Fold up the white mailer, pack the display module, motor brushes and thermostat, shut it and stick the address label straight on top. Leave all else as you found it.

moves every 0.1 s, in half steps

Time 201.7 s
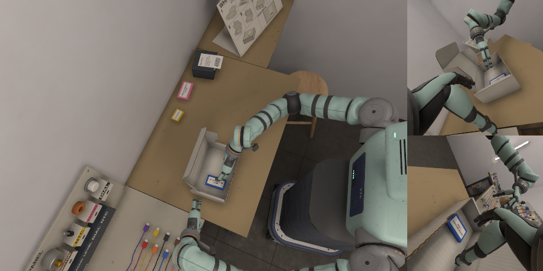C568 R503765318467594511467500406074t512496604i518582605m503582605e576743378 L479758271508596525502525403081t512510603i517411604m504411605e538742211

R552476608e557498576 L512474503497506501500
R549480609 L512476503497504501500
R546482610 L513476501497504501500
R543480610501504498500 L512474500497504501500
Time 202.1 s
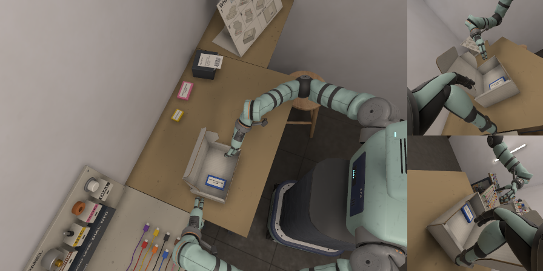C568 R513761342467594511467500406074t512496604i518582605m503582605e589742395 L481753271508597523498523403081t512510603i517411604m504411605e537739210

R535478612500510500500 L511474502497504501500
R522476614500522500500 L511474502497506501500
R509472613501536498500e546476537 L513476501497506501500
R502470613501542498500e536476529 L513474501
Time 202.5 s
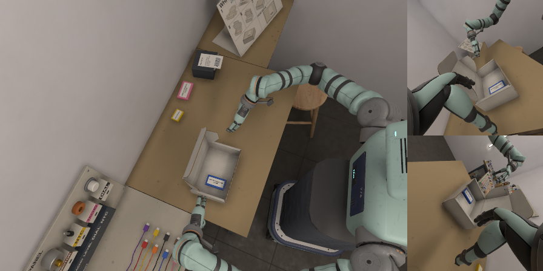C568 R516755367471594517448500414074t512496604i518582605m503582605e602737406 L484748271508598520494521402081t512510603i517411604m504411605e536736209

R500470612500544500500e531474526 L512474500497504501500
R498470611500546500500e529474522 L512474500497506501500
R497468613503546499500 L512476500497506501500
R498468611503544499500 L512476500
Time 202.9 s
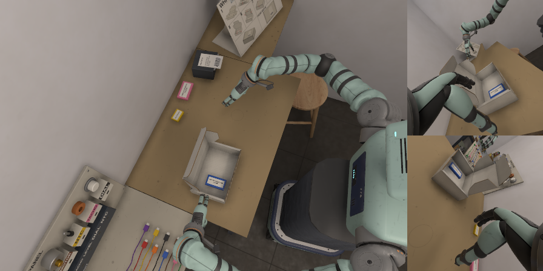C568 R515749392479594526423500437074t512496604i518582605m503582605e609730412 L486743272509598518491519402081t512510603i517411604m504411605e535734209

R498468611502544501500 L512476500498504499500
R498468611502546501500 L512474500497506501500
R498470604502542501500 L512476500
R500480563500526500500 L507484500500502500500
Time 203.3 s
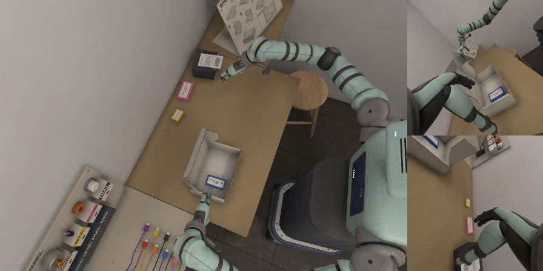C568 R515744416487594531407500463074t512496604i518582605m503582605e611724414 L488739272509598516488517402081t512510603i517411604m504411605e534731208

R502492520 L504494498500502500500
hold
R502496497
B500500501
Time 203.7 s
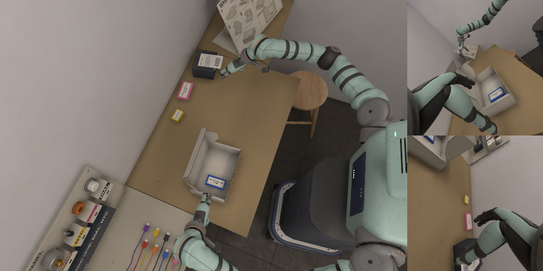C568 R515743417488594532406500465074t512496604i518582605m503582605e611723414 L488739272509598516487517402081t512510603i517411604m504411605e534730208

L503496499 B504498511
B510495528
B517492544
B520490554
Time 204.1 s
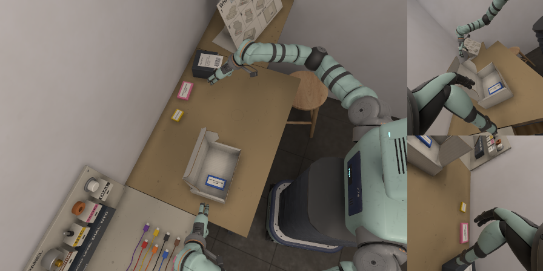C568 R498743408485594530410500456074t512496604i518582605m503582605e597723415 L485738261507598517497517402081t512510603i517411604m504411605e537730204

B520490554
B517492546
B511494530
hold
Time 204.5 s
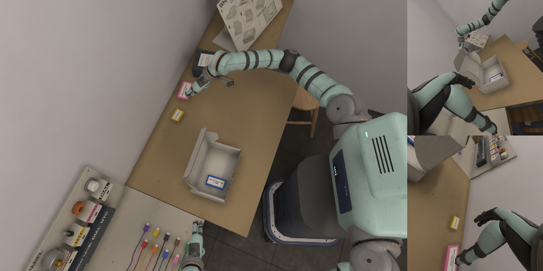C568 R478744396482594528416500446074t512496604i518582605m503582605e574723414 L482739249506598518508517402081t512510603i517411604m504411605e542730196

hold
hold
hold
hold
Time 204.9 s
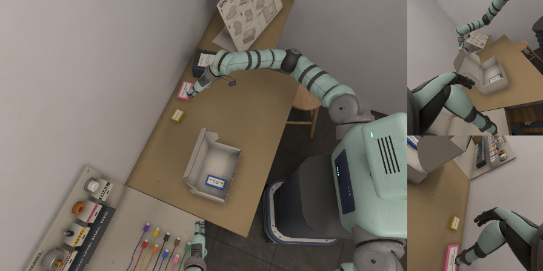C568 R480743396481594528416500446074t512496604i518582605m503582605e573723414 L484738248505598518508517402081t512510603i517411604m504411605e542730196

hold
hold
hold
hold
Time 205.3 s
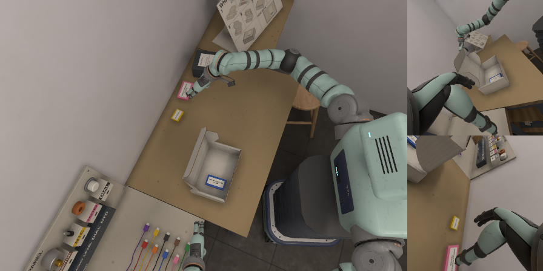C568 R479743396482594528416500446074t512496604i518582605m503582605e573723414 L483738249505598518508517402081t512510603i517411604m504411605e542730196

R501504498 L503504499
R498522499e493512503 L500522500e495508490
R498538499501500498500e495522509 L498538499501500498500e492522479
R500550500e496532511 L498550496e492536479
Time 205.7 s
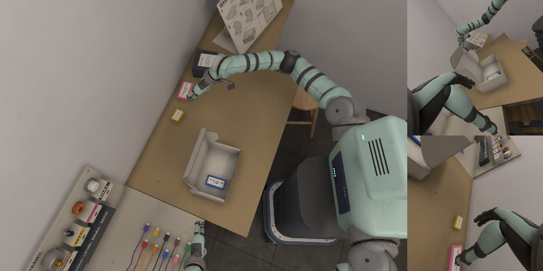C568 R479750396482594529416501446074t512496604i518582605m503582605e573726415 L483745249506598518509517402081t512510603i517411604m504411605e542733194

R501548498e498534511 L499548497500500500500e492538481
R503542499e497532510 L503542499e491538483
R504536500e495532509 L504538500e489540487
R504532500e493532508 L505534499e489538487
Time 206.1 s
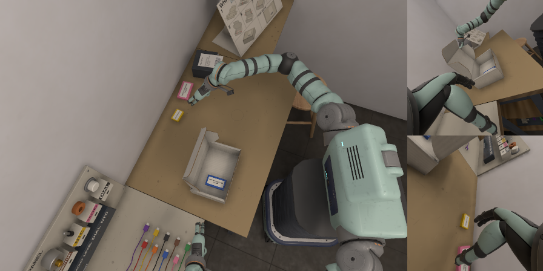C568 R479760396482594529416501446074t512496604i518582605m503582605e573733418 L483755249506598518509517402081t512510603i517411604m504411605e541742189

R504532498e495530509 L504532498e489536487
R503530499e495528509 L503532499e489534487
R503524499e495522509 L503524499e488530486
R505510499499500502500e497514510 L505510499e488522486
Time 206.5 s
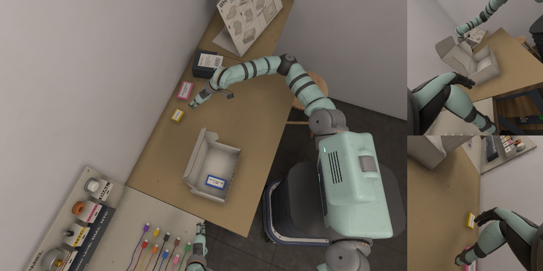C568 R479768396482594529416501446074t512496604i518582605m503582605e573738420 L483763249506598518509517402081t512510603i517411604m504411605e539749185

R505496499e498504503 L505496499e493506491
L505492499501500503500
R505492499 L505494499
hold
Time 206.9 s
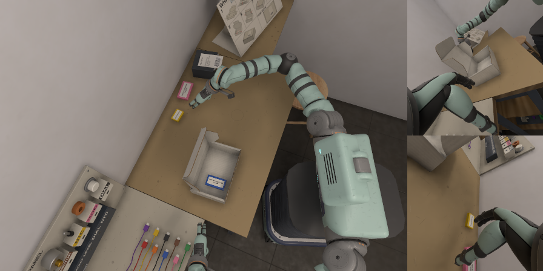C568 R479766396482594528416500446074t512496604i518582605m503582605e574737421 L484762248505598518509517402081t512510603i517411604m504411605e539750183

hold
Re494496499
Re502468501
Re503448499
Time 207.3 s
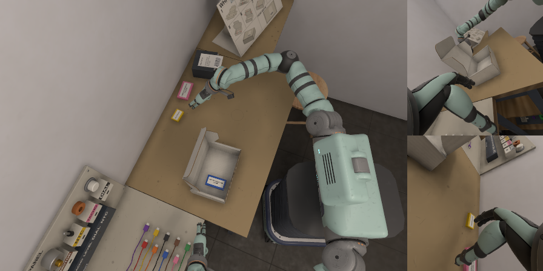C568 R479767395482594528416500446074t512496604i518582605m503582605e574734421 L483762249505598518509517402081t512510603i517411604m504411605e539750183

R503496499e498448496
Re498458496
Re496464495 Le495504504
Re497464493 Le498500503
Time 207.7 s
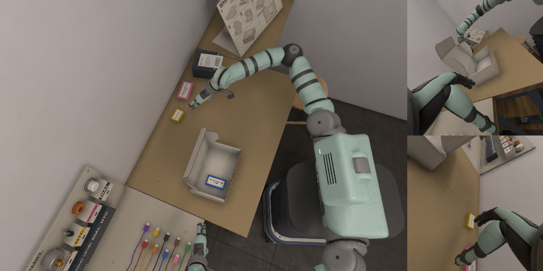C568 R479767395482594528416500446074t512496604i518582605m503582605e575723420 L483762248505598518509517402081t512510603i517411604m504411605e539750183

Re495470492
Re495474492
Re495474492
R503498499e493474491
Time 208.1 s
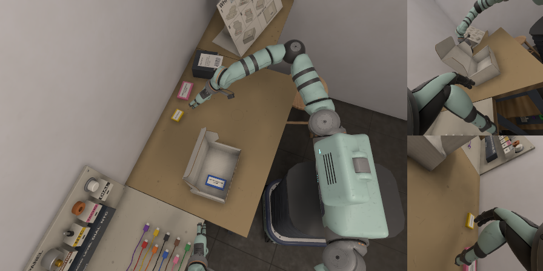C568 R479767396482594528416500446074t512496604i518582605m503582605e575716419 L483762248505598518509517402081t512510603i517411604m504411605e539750183

Re492474490
Re492476490
Re490476489
hold
